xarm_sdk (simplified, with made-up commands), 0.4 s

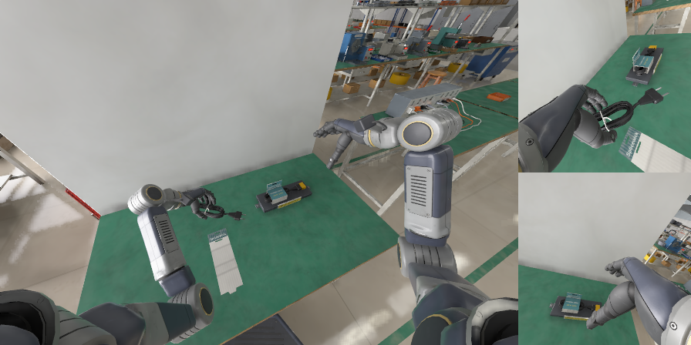R 537 -188 398, 19 38 -91, 95 15 27, 96, tips 15 -12 123, 21 106 124, 4 106 125, -13 107 122, -28 104 102. L 489 202 138, -7 -34 -94, -97 25 -2, 51, tips 15 -14 124, 21 -80 126, 4 -79 125, -12 -78 122, -28 -77 109. Base. Camera 117 1 714, 71 1 -71, 1 -100 0
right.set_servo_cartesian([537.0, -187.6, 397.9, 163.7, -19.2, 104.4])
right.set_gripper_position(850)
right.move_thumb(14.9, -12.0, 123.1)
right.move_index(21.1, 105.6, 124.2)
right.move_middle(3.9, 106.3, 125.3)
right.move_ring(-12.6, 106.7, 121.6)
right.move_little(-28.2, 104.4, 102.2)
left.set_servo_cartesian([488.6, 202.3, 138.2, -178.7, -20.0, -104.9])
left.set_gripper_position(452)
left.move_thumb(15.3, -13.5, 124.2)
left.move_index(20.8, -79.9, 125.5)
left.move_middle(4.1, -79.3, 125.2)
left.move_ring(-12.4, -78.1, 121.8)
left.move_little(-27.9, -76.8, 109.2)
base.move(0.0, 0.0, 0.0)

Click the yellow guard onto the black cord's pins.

right.set_servo_cartesian([536.3, -187.5, 398.3, 163.5, -19.2, 104.4])
left.set_servo_cartesian([488.2, 202.2, 138.7, -178.7, -19.9, -104.9])
left.set_gripper_position(322)
left.move_thumb(15.6, -31.5, 121.3)
left.move_index(20.2, -69.6, 124.5)
left.move_middle(4.3, -75.3, 124.4)
left.move_ring(-12.0, -76.2, 121.3)
left.move_little(-27.7, -75.8, 109.2)
base.move(-6.9, 37.5, 14.6)
